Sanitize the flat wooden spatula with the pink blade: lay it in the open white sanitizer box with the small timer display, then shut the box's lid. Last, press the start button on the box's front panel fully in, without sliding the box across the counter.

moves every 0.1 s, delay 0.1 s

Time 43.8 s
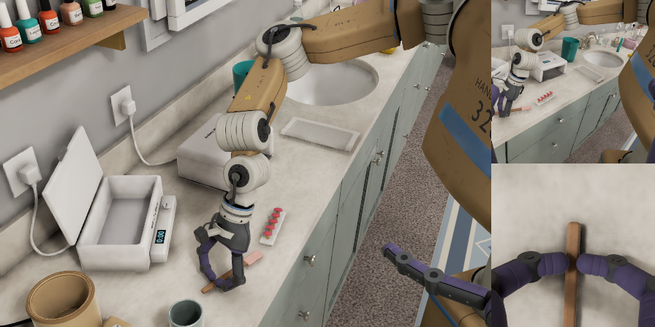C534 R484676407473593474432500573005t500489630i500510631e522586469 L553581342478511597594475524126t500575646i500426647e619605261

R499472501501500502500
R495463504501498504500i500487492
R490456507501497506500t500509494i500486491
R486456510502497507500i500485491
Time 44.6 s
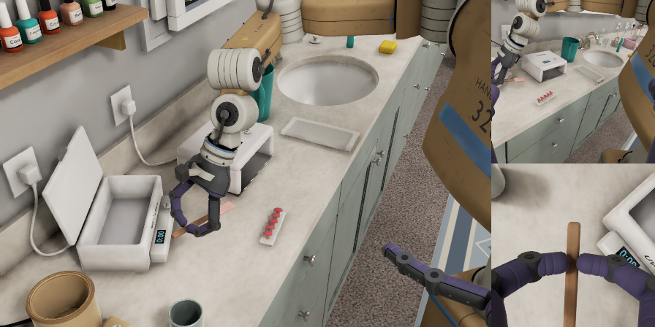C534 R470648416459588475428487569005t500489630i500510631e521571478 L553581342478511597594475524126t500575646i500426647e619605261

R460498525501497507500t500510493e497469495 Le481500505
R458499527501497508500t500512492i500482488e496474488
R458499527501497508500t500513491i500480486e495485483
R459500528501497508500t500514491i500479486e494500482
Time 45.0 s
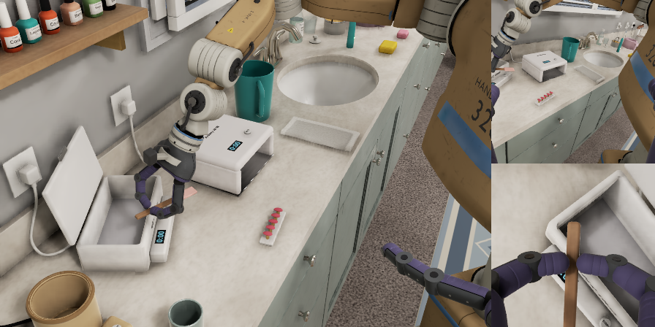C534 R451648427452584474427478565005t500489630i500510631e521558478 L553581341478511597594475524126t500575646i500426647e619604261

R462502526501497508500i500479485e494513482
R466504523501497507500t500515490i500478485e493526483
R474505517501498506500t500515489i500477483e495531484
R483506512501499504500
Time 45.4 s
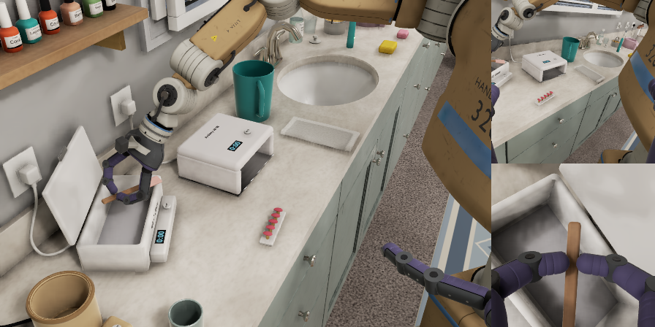C534 R433649439445579473427470561005t500489631i500510631e519557472 L553581342478511597594475524126t500575646i500426647e619604261

R492504507501499503500t500516488i500476482
hold
Rt500514490i500479485
Rt500510493i500484490
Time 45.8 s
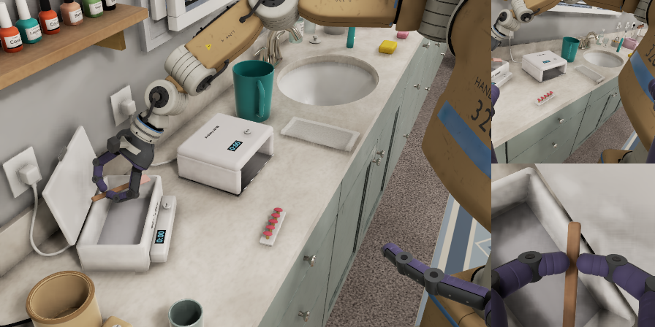C534 R428650441443577473427467560005t500489631i500510631e518562470 L553581342478511597594475524126t500575646i500426647e619604261

Rt500509494i500485491
R504503499
R504511500501501499500
R505518500
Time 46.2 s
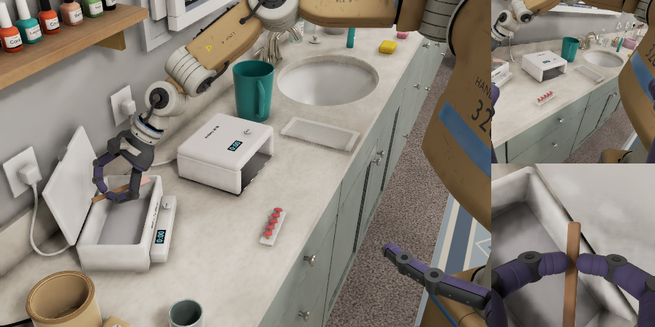C534 R428651442443577473427467560005t500489631i500510631e518562469 L553581342478511597594475524126t500575646i500426647e619604261

R505520500
R506519499
R507516499
R507513499
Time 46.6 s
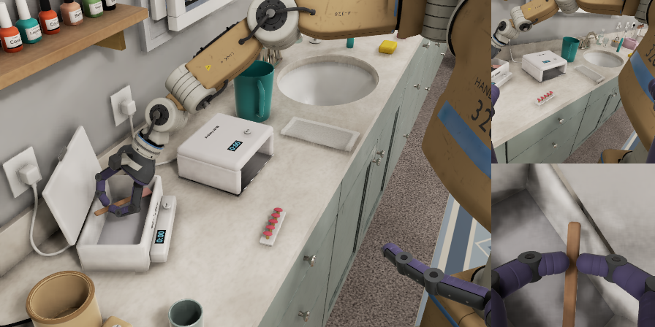C534 R428660442444578474427467560005t500489631i500510631e518570466 L553581342478511597594475524126t500575646i500426647e619604261

R508511499
R509509498
R510507498
R511506498
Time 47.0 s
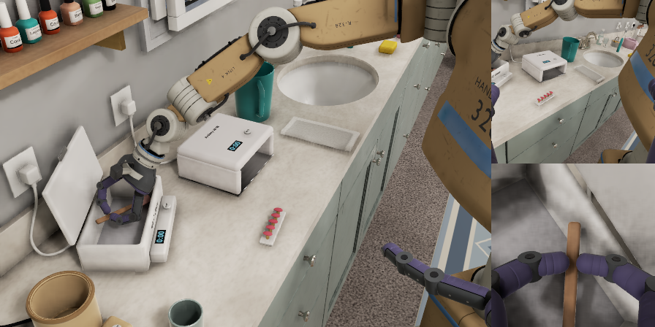C534 R428666442443578474427467560005t500489631i500510631e519577464 L553581342478511597594475524126t500575646i500426647e619604261

R510501499500500500500
hold
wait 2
R509495498500500500500
Rt500505497i500492496
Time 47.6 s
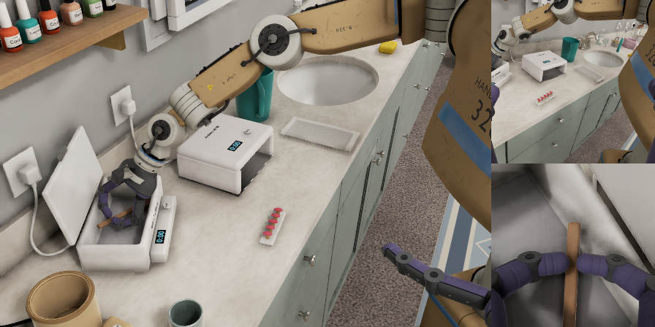C534 R428668442444578474427467560005t500489631i500510631e519580463 L553581342478511597594475524126t500575646i500426647e619604261

R510496499t500501500i500499500
Rt500498500i500502500
Rt500496500i500504500
Rt500494500i500506500
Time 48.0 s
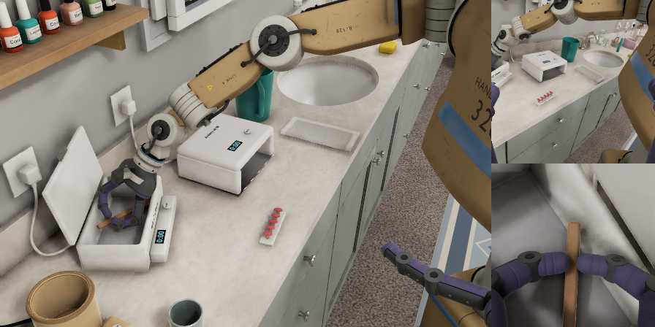C534 R428668442444578474427468560005t500489631i500510631e519580462 L553581342478511597594475524126t500575646i500426647e619604261

Rt500496500i500504500
Rt500499499
hold
Ri500502500
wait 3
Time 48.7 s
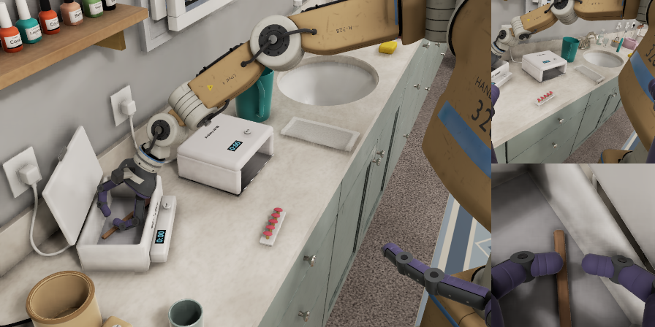C534 R428668442444578474427467560014t500484630i500515630e519580462 L553581342478511597594475524126t500575646i500426647e619604261

R514490494500499499500i500503500
R507473499500501501500
R502464501498505502500i500501500
R503465498494508502500i500499500
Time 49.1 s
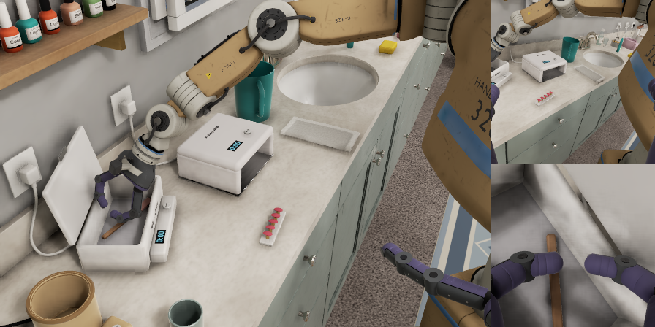C534 R427660443441577475429466561017t500484630i500517630e518574465 L553581342478511597594475524126t500575646i500426647e619604261

R503466497492511503500
R500466498491513505500
R496465500490515506500
R495466501490515506500e501503507
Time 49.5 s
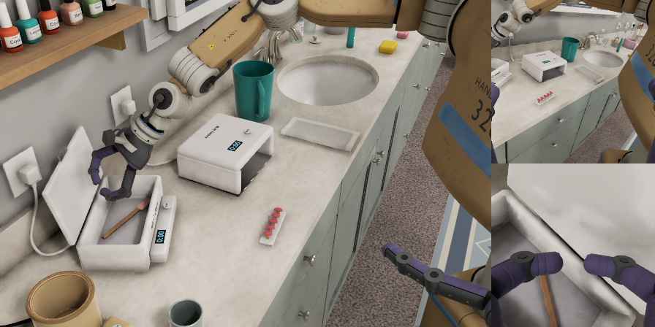C534 R425646442433570477442470576015t500484630i500516630e519562472 L553581342478511597594475524126t500575646i500426647e619604261

R495466501490515505500e502504507
R495466501490515505500e501502502
R494465500490515506500
R493467499490515506500
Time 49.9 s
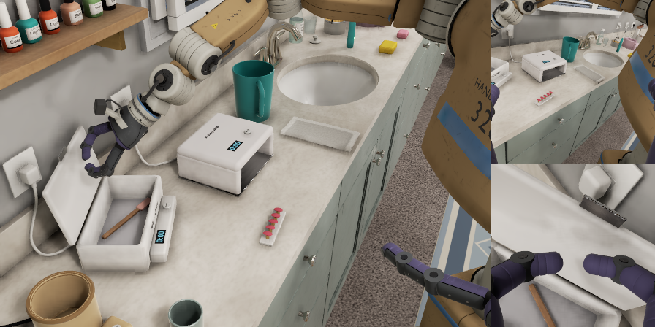C534 R421631443423561482463479590015t500484630i500516630e521558477 L553581342478511597594475524126t500575646i500426647e619605261

R488475500490515506500
R483483500491515506500
R477491499491515505500
R475498499491514505500
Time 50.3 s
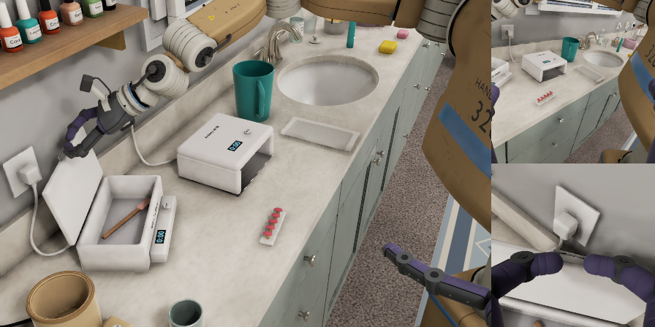C534 R413621444415553492485491598015t500484630i500516630e520557475 L553581342478511597594475524126t500575646i500426647e619605261

R483506499493511505500
R493512500495507504500
R502515500498504502500
R508515500
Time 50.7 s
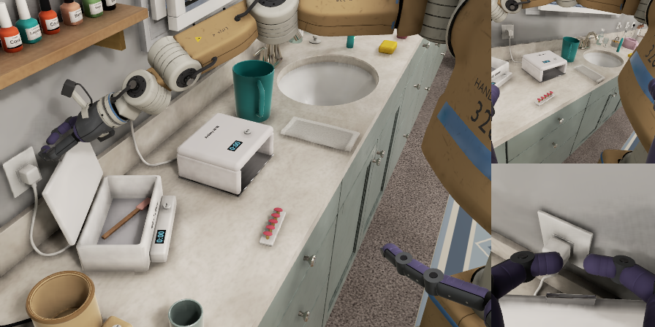C534 R404624444412548500499500600015t500484630i500516630e517565464 L553581341478511597594475524126t500575646i500426647e619605261

R510508499
R509503499
hold
hold
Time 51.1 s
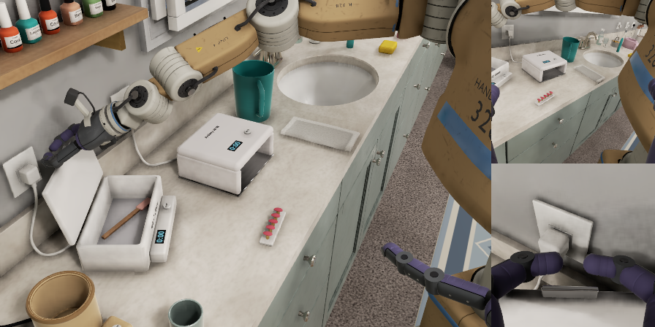C534 R404627444412547501500500600015t500484630i500516630e517568462 L553581342478511597594475524126t500575646i500426647e619605261

hold
hold
R514498499
R521497498
R527496498499500499500
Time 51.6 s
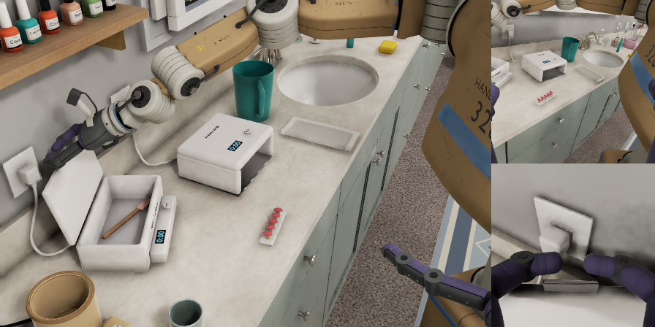C534 R406627444412547501500500600015t500484630i500516630e517567464 L553581341478511597594475524126t500575646i500426647e619605261

R532497499499500497500
R537499499500500494500
R540503499500500490500
R539511499500500486500
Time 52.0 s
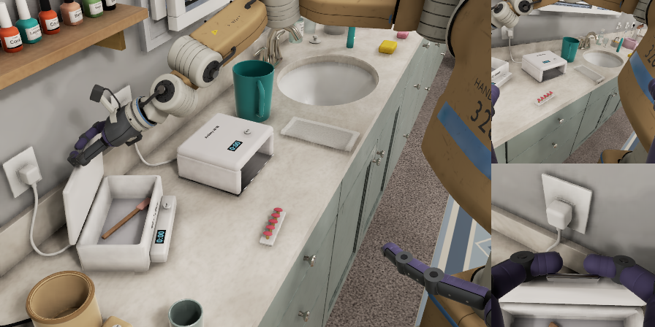C534 R419626444415552500500500600016t500484630i500516630e519561474 L553581342478511597594475524126t500575646i500426647e619605261

R537518499500500483500
R534524499500500482500
R531529500501500482500
R529530499501501482500
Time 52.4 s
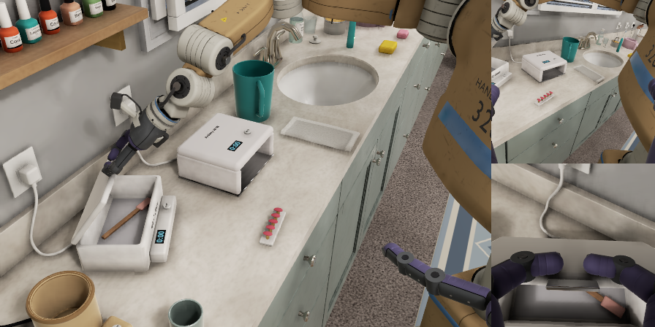C534 R434635444429570499499500600015t500484630i500516630e521558478 L553581341478511597594475524126t500575646i500426647e619605261

R528530499500501482500
R524529499500500483500
R519527499500500486500
R515524499500500490500
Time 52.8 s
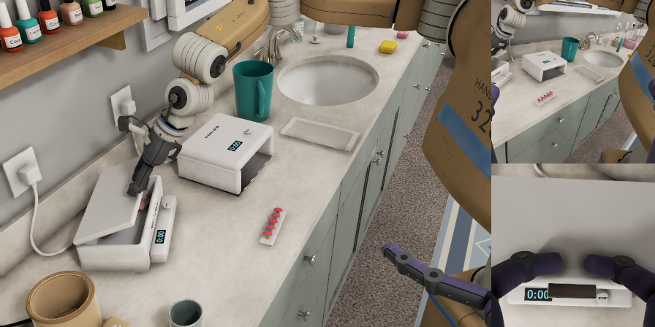C534 R444648444448586500500500600015t500484630i500516630e520560475 L553581342478511597594475524126t500575646i500426647e619605261

R511519499500500494500
R509514500
R506509500
R505506500
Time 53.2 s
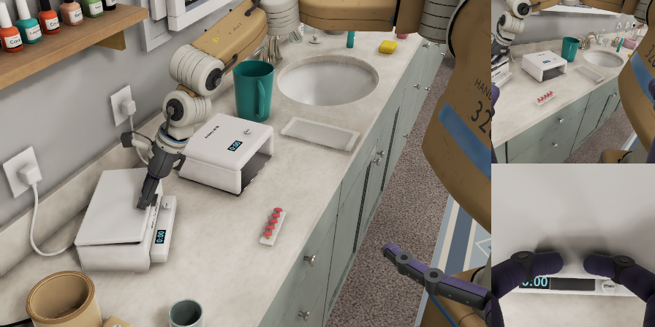C534 R447655444455589499500501600015t500484630i500516630e519564472 L553581342478511597594475524126t500575646i500426647e619605261

R504505499
R504504499
R504503499
hold
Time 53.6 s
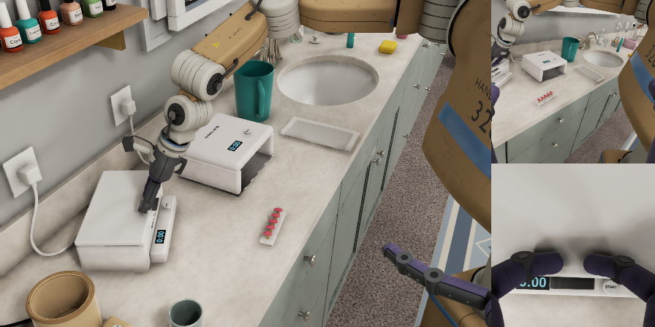C534 R447657444455589499500501600015t500484630i500516630e519565472 L553581342478511597594475524126t500575646i500426647e619605261

R504501499
Rt500499501
hold
R505500500501500499500i500500501
R511493504501497499500
R518487508501493498500
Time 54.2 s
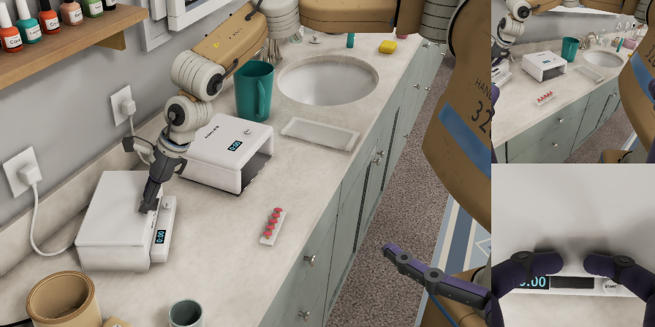C534 R448657444455589500499500600015t500484630i500516631e519565472 L553581341478511597594475524126t500575646i500426647e619605261

R528490514501490498500
R534499518501488497500
R523514514500491498500
R507527507500495498500t500500499
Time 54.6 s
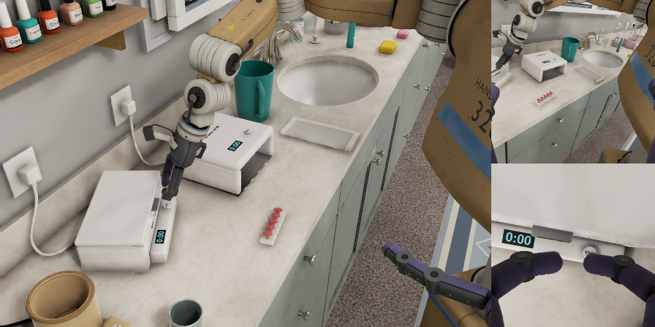C534 R458654450458590494484499599016t500483631i500516631e523561484 L553581342478511597594475524126t500575646i500426647e619605261

R498530502
R496525499
R499518499
R502513500
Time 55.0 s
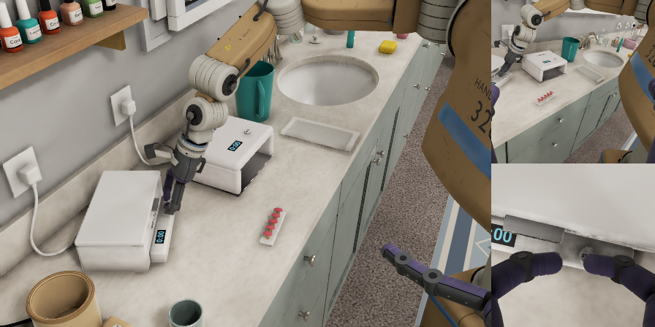C534 R456666452460591493481499598016t500483630i500516631e523567483 L553581341478511597594475524126t500575646i500426647e619605261

R503510500
R503509499
hold
R504504498i500500501
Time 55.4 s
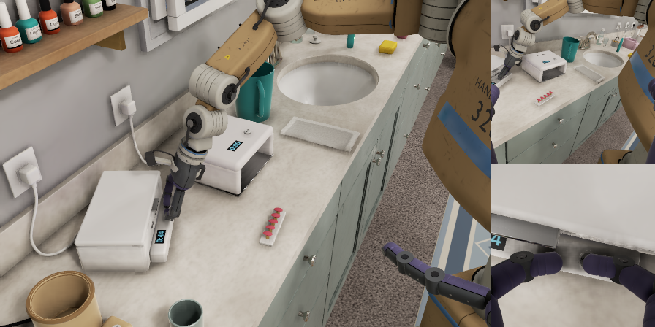C534 R456670452459591493481499598015t500483630i500515629e522570481 L553581342478511597594475524126t500575646i500426647e619605261

hold
Ri500501502
R505500498t500494500i500508502
R511488498t500483502i500523505
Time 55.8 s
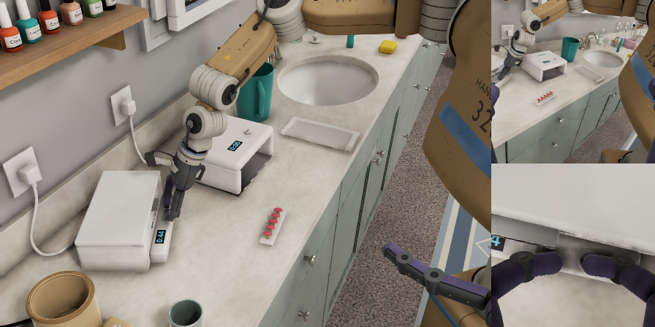C534 R456670452459591493481499598015t500483630i500515629e522570481 L553581342478511597594475524126t500575646i500426647e619605261

R518474499t500480510i500539517
R526463500t500471515i500547514
R531458499t500468512i500536508
R531458498t500469507i500520502e511479518 Le480499505
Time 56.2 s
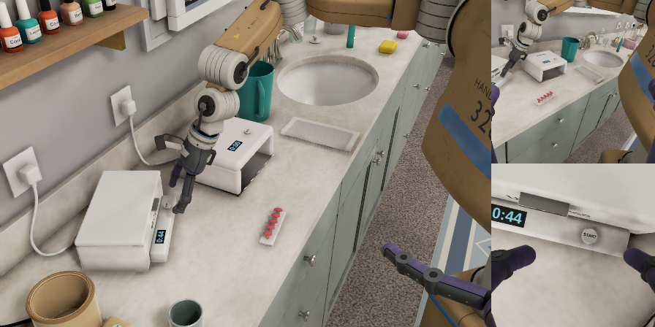C534 R463658452459591493481499598089t500454643i500559646e525564488 L553581342478511597594475524126t500575646i500426647e619605261

R530462499i500510500e512480516
R524471499t500488500i500504501
R517480498
R510489498t500497499
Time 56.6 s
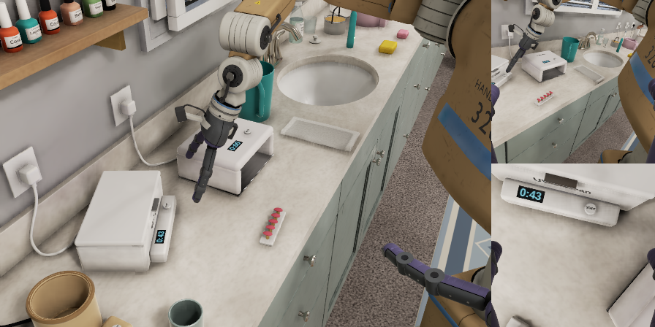C534 R473644452459591493481499598126t500427647i500575646e531555496 L553581341478511597594475524126t500575646i500426647e619605261

Ri500499500
hold
hold
hold
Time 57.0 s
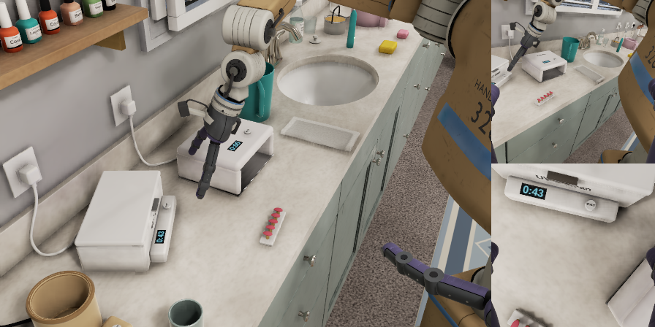C534 R474642452459591493481499598126t500426646i500574647e531554496 L553581342478511597594475524126t500575646i500426647e618605261

hold
R504500497
R505500496
R505500497
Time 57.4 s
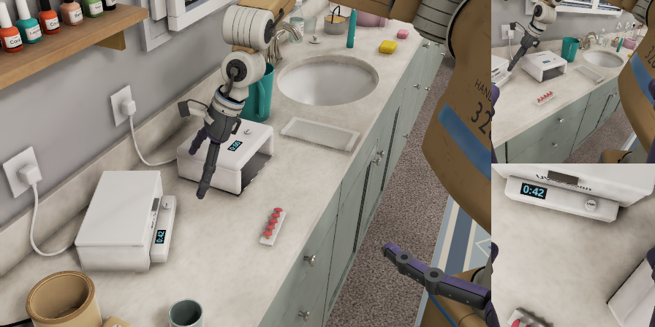C534 R475642452459591493481499598126t500426646i500574646e531554496 L553581342478511597594475524126t500575646i500426647e619605261

hold
hold
hold
hold
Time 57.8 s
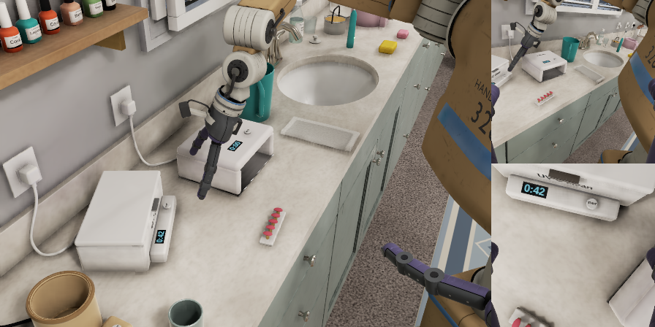C534 R475642452459591493481499598126t500426646i500574646e531554496 L553581342478511597594475524126t500575646i500426647e619605261

hold
hold
hold
hold
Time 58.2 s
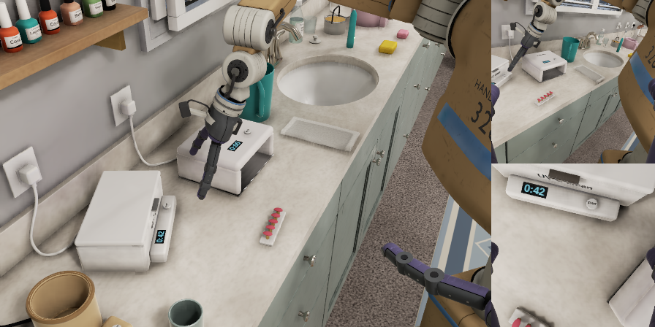C534 R475642452459591493481499598126t500426646i500574646e531554496 L553581342478511597594475524126t500575646i500426647e619605261

hold
hold
hold
hold
